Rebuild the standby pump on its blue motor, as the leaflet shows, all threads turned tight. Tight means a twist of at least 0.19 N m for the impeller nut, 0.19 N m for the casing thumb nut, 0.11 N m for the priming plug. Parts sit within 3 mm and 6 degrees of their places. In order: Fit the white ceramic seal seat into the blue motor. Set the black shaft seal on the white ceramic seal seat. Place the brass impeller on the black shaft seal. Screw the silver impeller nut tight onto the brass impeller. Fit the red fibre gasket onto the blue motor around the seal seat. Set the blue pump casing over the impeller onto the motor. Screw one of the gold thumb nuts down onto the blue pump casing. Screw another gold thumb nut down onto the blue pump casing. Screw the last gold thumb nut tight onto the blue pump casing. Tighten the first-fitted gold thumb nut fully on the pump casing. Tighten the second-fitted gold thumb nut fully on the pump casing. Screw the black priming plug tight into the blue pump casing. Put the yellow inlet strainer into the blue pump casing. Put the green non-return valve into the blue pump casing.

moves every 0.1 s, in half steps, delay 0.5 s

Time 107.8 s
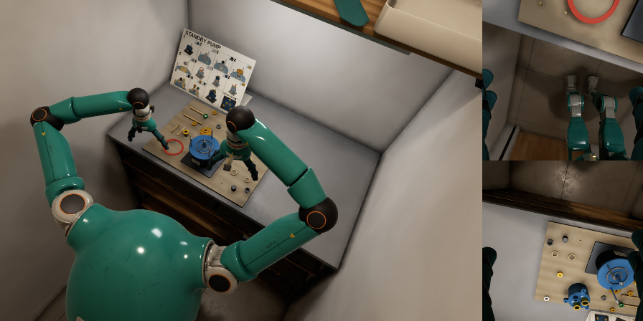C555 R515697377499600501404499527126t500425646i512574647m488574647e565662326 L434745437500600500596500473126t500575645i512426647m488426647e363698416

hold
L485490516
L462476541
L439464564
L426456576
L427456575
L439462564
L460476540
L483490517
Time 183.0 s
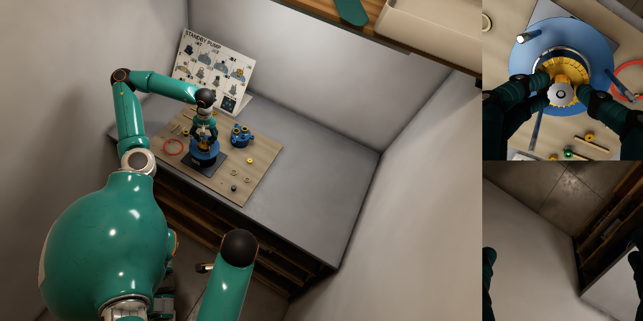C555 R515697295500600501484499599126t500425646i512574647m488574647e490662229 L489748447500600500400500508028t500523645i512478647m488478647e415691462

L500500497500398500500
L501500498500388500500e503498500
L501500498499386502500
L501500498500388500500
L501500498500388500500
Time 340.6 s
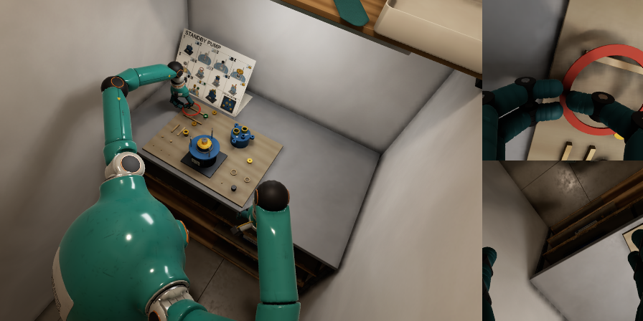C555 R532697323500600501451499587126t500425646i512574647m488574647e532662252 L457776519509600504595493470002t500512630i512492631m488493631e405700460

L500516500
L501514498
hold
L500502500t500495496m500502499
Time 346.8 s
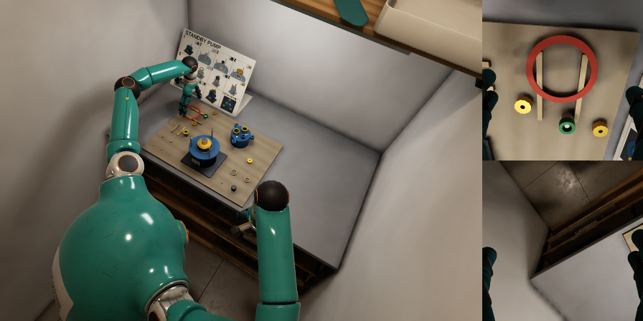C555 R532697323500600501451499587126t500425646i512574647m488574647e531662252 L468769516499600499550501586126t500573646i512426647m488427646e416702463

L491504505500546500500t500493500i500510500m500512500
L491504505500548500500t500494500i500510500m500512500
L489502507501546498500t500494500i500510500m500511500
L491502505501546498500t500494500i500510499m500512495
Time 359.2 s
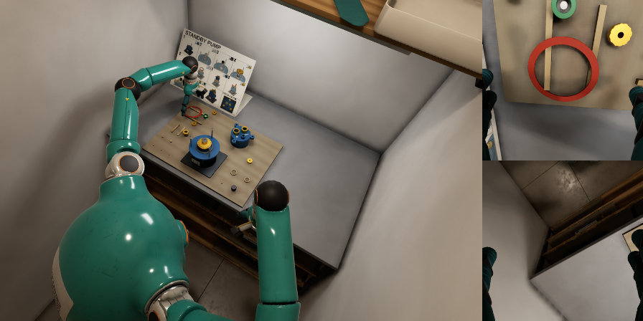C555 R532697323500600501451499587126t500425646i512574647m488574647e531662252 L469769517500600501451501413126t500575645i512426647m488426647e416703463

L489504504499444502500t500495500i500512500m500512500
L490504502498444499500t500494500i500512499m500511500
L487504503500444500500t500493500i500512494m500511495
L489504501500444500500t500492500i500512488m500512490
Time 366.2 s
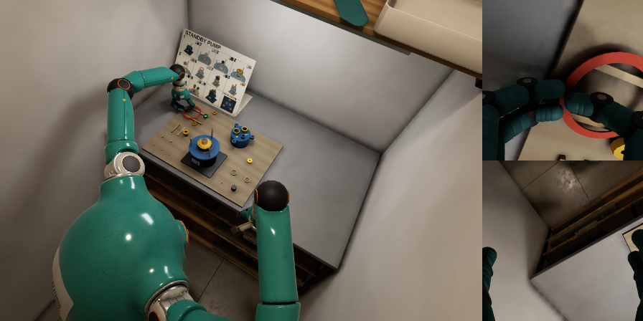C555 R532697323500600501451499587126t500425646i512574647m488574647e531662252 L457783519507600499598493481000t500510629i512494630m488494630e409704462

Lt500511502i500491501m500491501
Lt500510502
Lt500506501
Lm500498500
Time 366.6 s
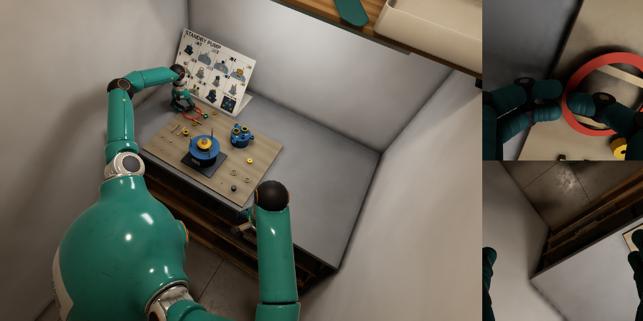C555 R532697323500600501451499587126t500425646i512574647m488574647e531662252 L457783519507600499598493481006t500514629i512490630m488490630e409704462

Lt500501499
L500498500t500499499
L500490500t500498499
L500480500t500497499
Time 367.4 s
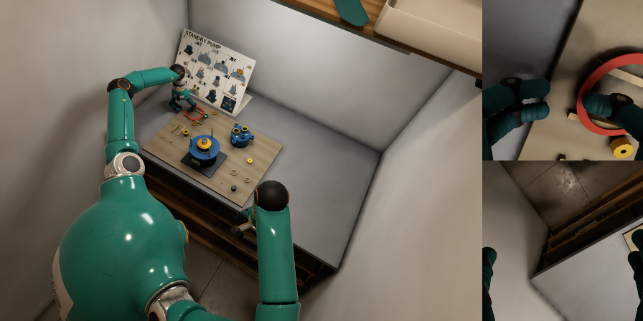C555 R532697323500600501451499587126t500425646i512574647m488574647e531662252 L457782519507600499598493481027t500525630i512482631m488481630e409703462

hold
hold
Lt500501501i500499501m500499501
Lt500509509i500491508m500492508
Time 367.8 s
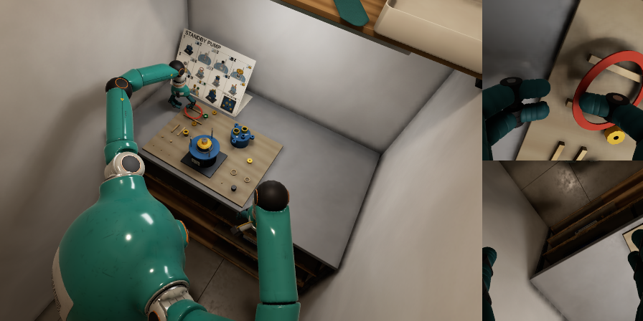C555 R532697323500600501451499587126t500425646i512574647m488574647e531662252 L457777519507600499598493481024t500522629i512482631m488481630e408702461

Lt500526517i500472516m500473516
Lt500541516i500458516m500458516
Lt500543508i500455508m500455508
hold
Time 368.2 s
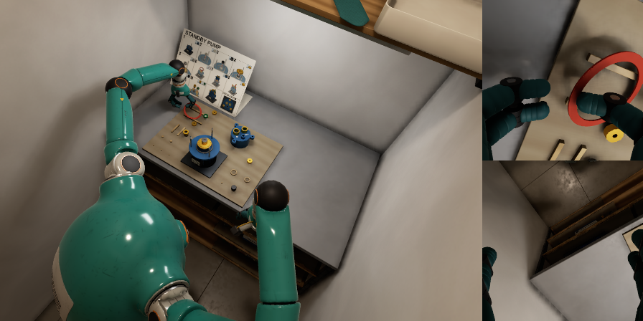C555 R532697323500600501451499587126t500425646i512574647m488574647e531662252 L457777519507600499598493481023t500521629i512481631m488481631e408702461

Lt500516498i500485498m500485498
hold
Lt500502499i500498499
L504496498499486502500t500494499i500505499m500505499
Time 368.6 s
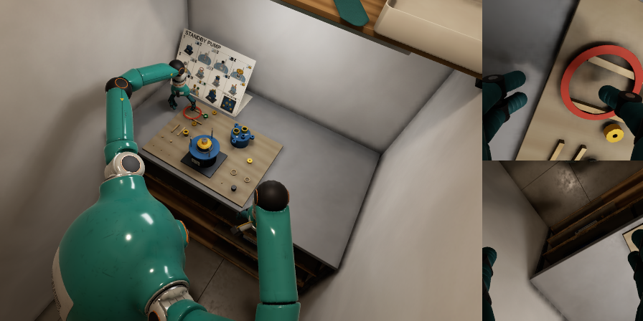C555 R532697323500600501451499587126t500425646i512574647m488574647e531662252 L457777519507600499598493481101t500560648i512441649m488441649e408702461

L517486495496446505500t500488500i500511500m500511500
L531478494495408506500t500489500i500511500m500511500
L536476493497392507500t500496500i500499500m500499500e526498506
L535476492497388507500t500498501i500501501m500501501e526492503
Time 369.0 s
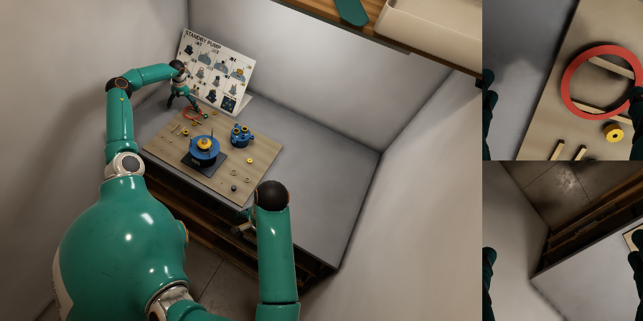C555 R532697323500600501451499587126t500425646i512574647m488574647e531662252 L457777519507600499598493481126t500575646i512427647m488427647e408702461

L535474492497388507500t500501499i500503499m500503499
L528478494498402506500t500499499i500503499m500503499
L518488497499444504500t500497499i500502499m500502499
L506496499499480502500t500499500
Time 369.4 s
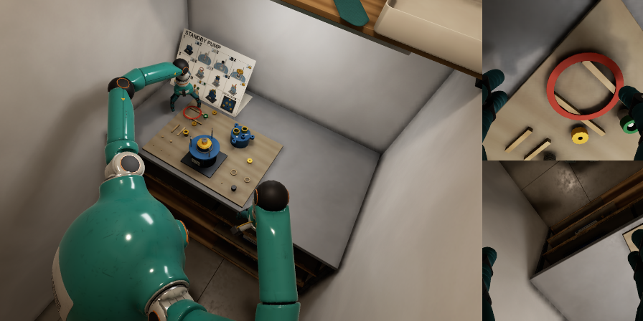C555 R532697323500600501451499587126t500425646i512574647m488574647e532662252 L463773518503600499593497537110t500563646i512437647m488437647e412702462

Lt500496501i500504501m500504501
L498502499500500500500t500499500i500502500m500502500
Lt500498500i500503500m500503500
Lt500501500i500500499m500500499
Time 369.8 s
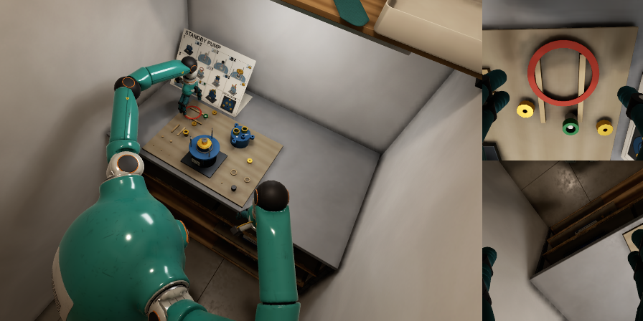C555 R532697323500600501451499587126t500425646i512574647m488574647e531662252 L468769516500600499551501586107t500563646i512438647m488438647e417701463

Lt500501500i500499500m500499500
Lt500503500i500496500m500496500
Lt500504501i500494501m500494501
Lt500509501i500492501m500492501
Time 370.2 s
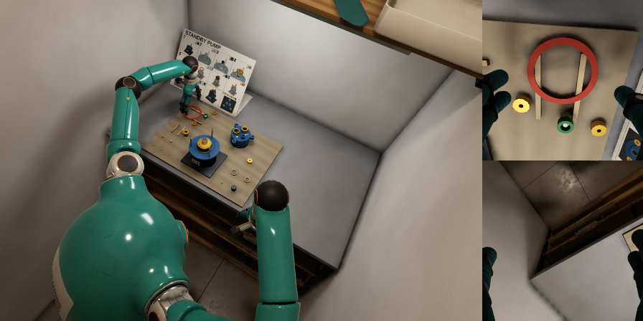C555 R532697323500600501451499587126t500425646i512574647m488574647e531662252 L468769516500600499550501587103t500561646i512441647m488441646e417701463

Lt500509500i500490500m500490500
Li500492499m500491499
hold
Lt500503499i500498500m500498500
Lt500503499
L499500502500506500500t500495499i500507500m500507500
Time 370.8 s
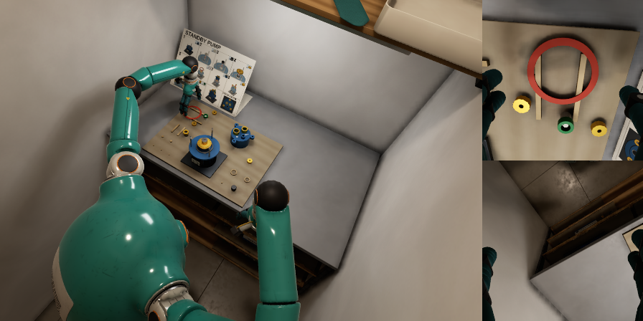C555 R532697323500600501451499587126t500425646i512574647m488574647e531662252 L468769516500600499550501587121t500569647i512431647m488431647e417701463

L495500503500522500500t500488500i500512500m500512500
L492502504501536498500t500488500i500511500m500511500
L489504504501542498500t500491500i500511500m500511500
L491502505500544500500t500494500i500511500m500511500
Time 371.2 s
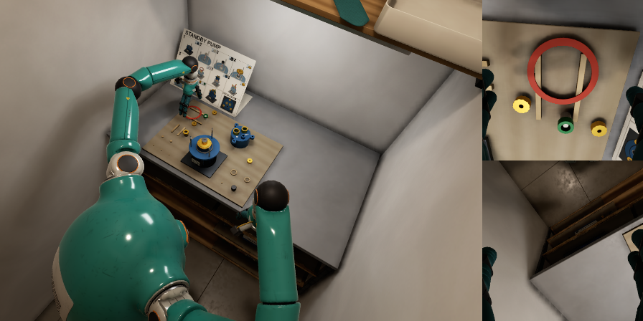C555 R532697323500600501451499587126t500425646i512574647m488574647e531662252 L468769516500600499550501587126t500574646i512426647m488426646e417701463

L491502505500544500500t500494500i500511500m500511500
L492504504501544498500t500494500i500511500m500511500
L489504504501544498500t500494500i500511498m500511498
L489502504500542500500t500493500i500511494m500511494
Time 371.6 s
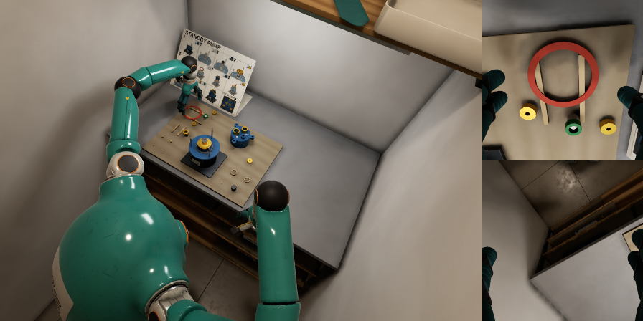C555 R532697323500600501451499587126t500425646i512574647m488574647e531662252 L467769517500600499568501573105t500561646i512439647m488439647e416701463

L491502505500542500500t500492500i500512488m500512489
L491504505500544500500t500491498i500512486m500513486
L491504505501544498500t500491494i500511489m500511489
L489502504501542498500t500491491i500510495m500510494
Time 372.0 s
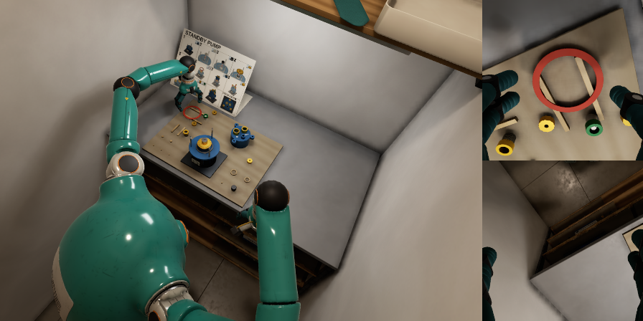C555 R532697323500600501451499587126t500425646i512574647m488574647e531662252 L465770518500600500588500547084t500554646i512453647m488453646e415702463

L489502504500542500500t500490488i500510498m500509498
L489502504500544500500t500489489i500510500m500511500
L492504504501544498500t500491493i500505500m500505500
L492504504503544500500t500493497i500504500m500505500
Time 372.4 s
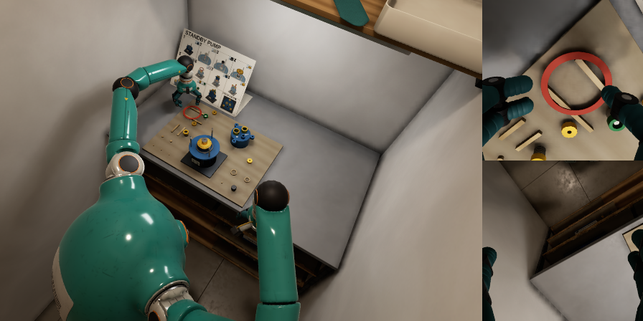C555 R532697323500600501451499587126t500425646i512574647m488574647e531662252 L463770519500600499599500517057t500544644i512469632m488469632e414702463

L489502504502544501500t500495499
L491502505500538500500t500495500i500502500
L495502503500520500500i500501500m500500499
L500502500500506500500t500496499i500502499m500501499
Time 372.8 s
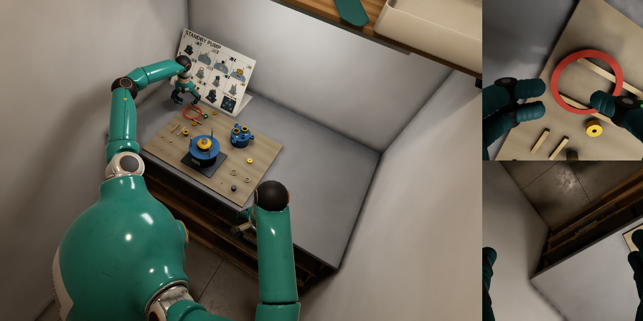C555 R532697323500600501451499587126t500425646i512574647m488574647e531662252 L461771520500600499599500488036t500532631i512479631m488479631e413702462

Lt500495500i500501500m500501500
Lt500498499i500501499m500501500
L500506500t500497500i500499500m500500501
L498524499i500501500m500501500
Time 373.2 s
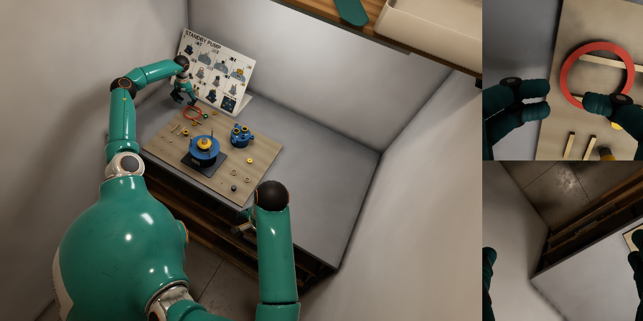C555 R532697323500600501451499587126t500425646i512574647m488574647e531662252 L459772521500600500592500460026t500525630i512481631m488482631e412702462

L498542499t500499500i500499500m500499500
L500546497t500499500
L500538500e509504502
L500530500
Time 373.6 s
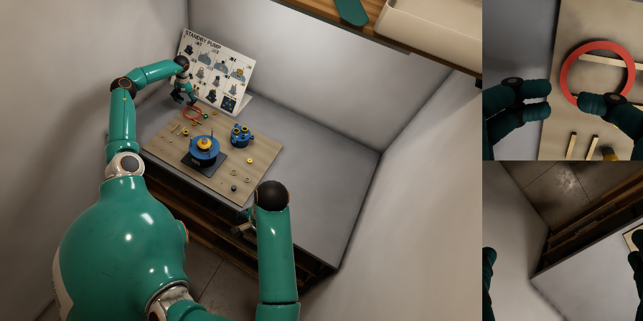C555 R532697323500600501451499587126t500425646i512574647m488574647e531662252 L459772520500600500591500460021t500521629i512482630m488482630e412703462

L503520500
L500512500
hold
hold
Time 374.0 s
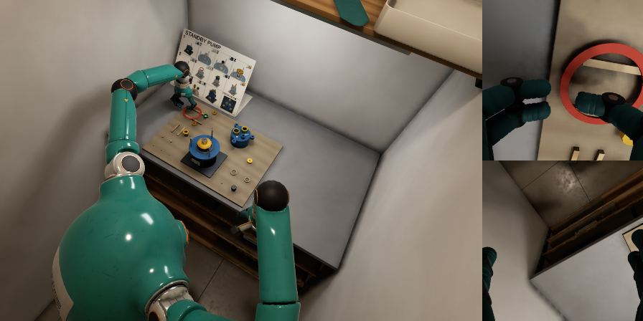C555 R532697323500600501451499587126t500425646i512574647m488574647e532662252 L458781520500600500591500460021t500520629i512482630m488482630e413704463

Lt500495500i500504500m500505500
hold
Li500504500
Lt500497500i500504500m500505500
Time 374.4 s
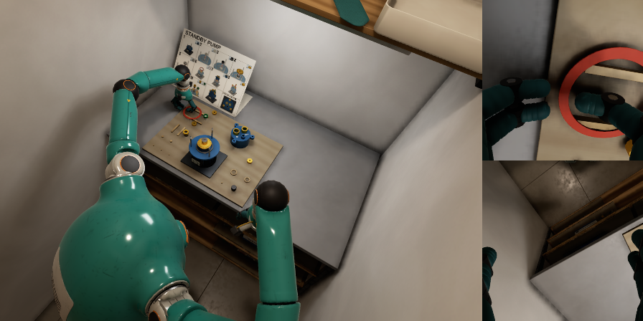C555 R532697323500600501451499587126t500425646i512574647m488574647e532662253 L459784520500600500591500460020t500519629i512482630m488482630e414705463

Lt500497500i500504500m500505500
Lt500497500i500504500m500505500
Lt500497500i500504500m500505500
Lt500496500i500504500m500505500
Lt500499500i500504500m500502500
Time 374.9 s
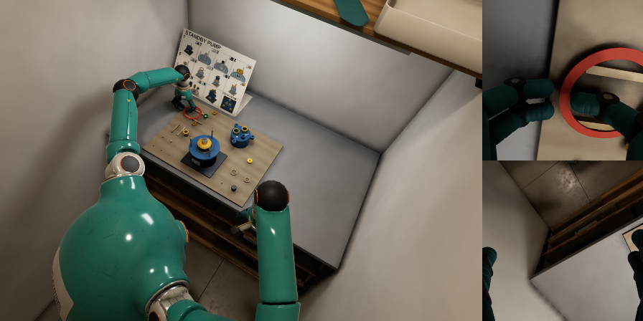C555 R532697323500600501451499587126t500425646i512574647m488574647e532662253 L459784520500600500591500460012t500515629i512485630m488486630e414705463

Lt500502500i500504501m500499500
Lt500499499i500500499m500502499
Lt500496498i500501499m500504498
L500496500
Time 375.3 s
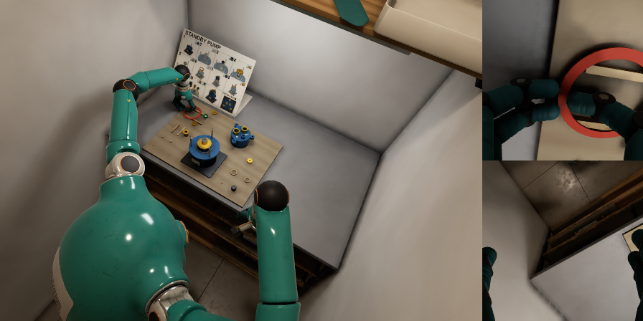C555 R532697323500600501451499587126t500425646i512574647m488574647e532662253 L459784520500600500591500460003t500511630i512490630m488492631e414705463

L500490500
L500480500
L500470500
L498468499
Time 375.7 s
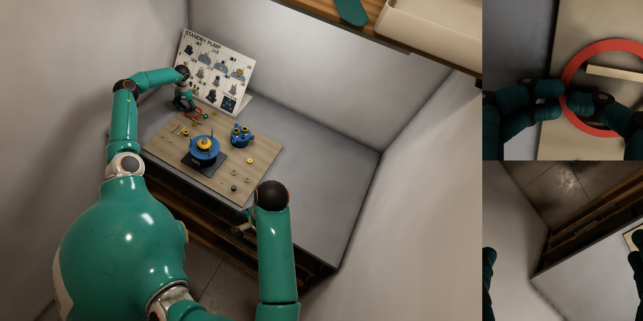C555 R532697323500600501451499587126t500425646i512574647m488574647e532662253 L459784520500600500591500460002t500511630i512493630m488492631e414705463

L500480500
hold
hold
L500500500
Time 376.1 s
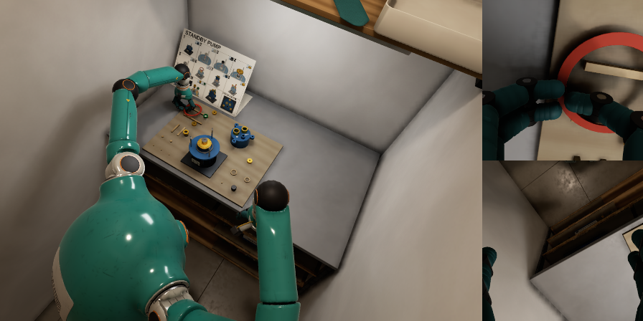C555 R532697323500600501451499587126t500425646i512574647m488574647e532662253 L459781520500600500591500460000t500510630i512493630m488492631e413704463

Lt500498499m500503499
Lt500499500m500501500
Lt500501500i500499500m500499500
Lt500503500i500497500m500497500
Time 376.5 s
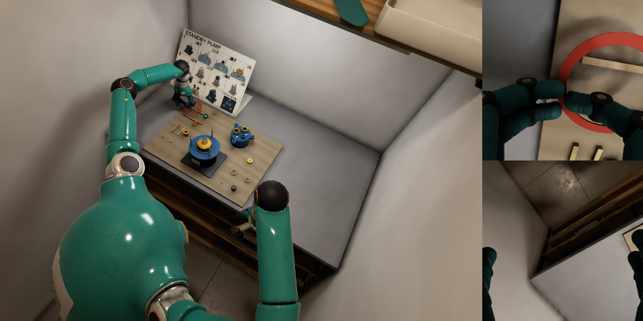C555 R532697323500600501451499587126t500425646i512574647m488574647e532662253 L459777520500600500591500460000t500510630i512493630m488492631e413703463

Lt500505500i500496500m500496500
Lt500507500i500493501m500492500
Lt500507500i500491501m500492500
Lm500494499
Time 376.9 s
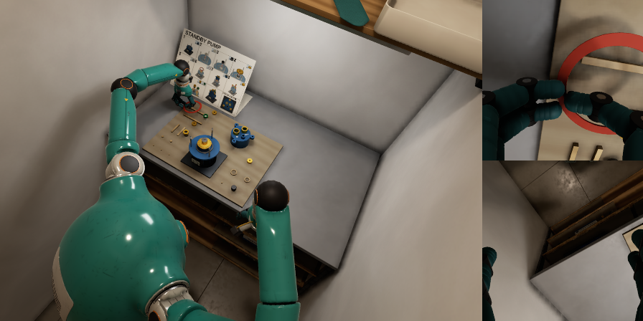C555 R532697323500600501451499587126t500425646i512574647m488574647e532662253 L459777520500600500591500460000t500510630i512493630m488492632e413703463

hold
hold
Li500499500
hold
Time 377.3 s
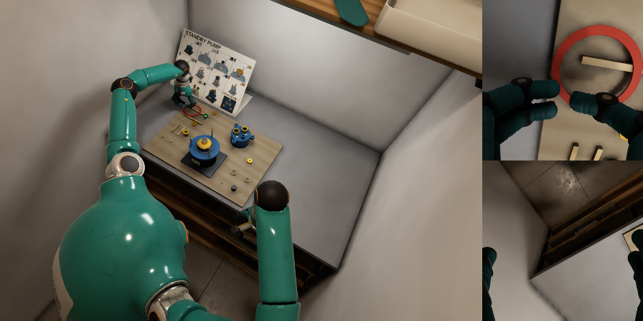C555 R532697323500600501451499587126t500425646i512574647m488574647e532662253 L459777520500600500591500460014t500517630i512487630m488485631e413703462

L500494500
L500478500
L500466500
L498476499
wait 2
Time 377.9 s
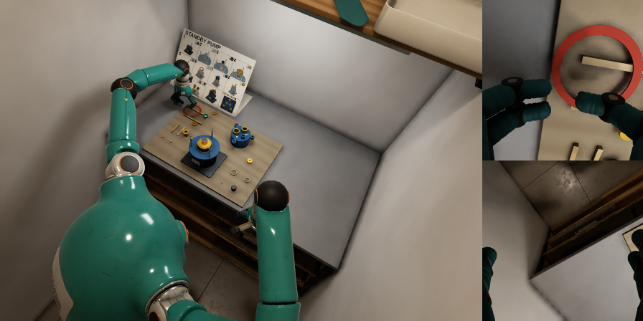C555 R532697323500600501451499587126t500425646i512574647m488574647e532662253 L459777520500600500591500460020t500520630i512482631m488482631e413703462

L499504514500492500500
L496504527500486500500
L497504520500490500500
L498502509500496500500
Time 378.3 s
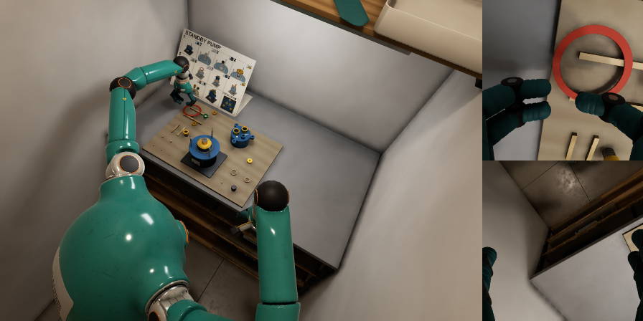C555 R532697323500600501451499587126t500425646i512574647m488574647e532662253 L458772520500600500592500460020t500520630i512482631m488482631e412702462

hold
hold
L498522499
L498542499
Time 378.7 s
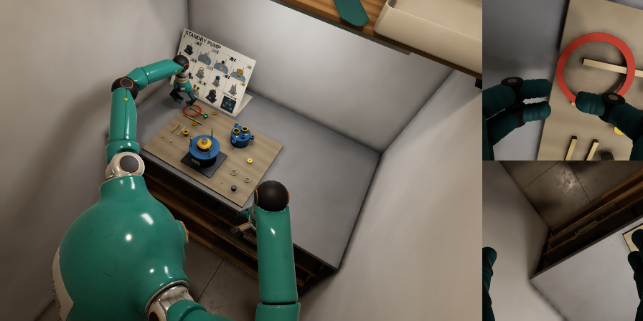C555 R532697323500600501451499587126t500425646i512574647m488574647e532662253 L458772524500600500594500465020t500520630i512482631m488482631e415703463

L501546498
L500540500
L500532500
L500524500
